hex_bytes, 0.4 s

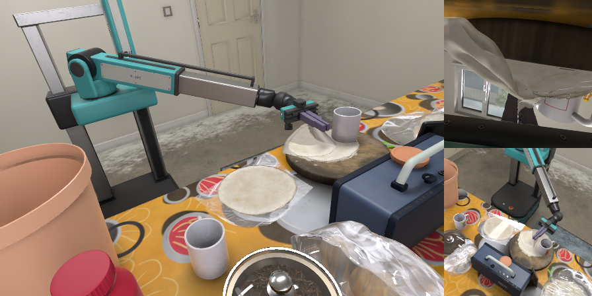R 279 396 757, 32 2 -95, 95 0 32, 3. Camera 1246, -6 50 87, 99 12 0

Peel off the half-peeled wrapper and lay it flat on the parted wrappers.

7BC7DF82A7959D27ECF3D
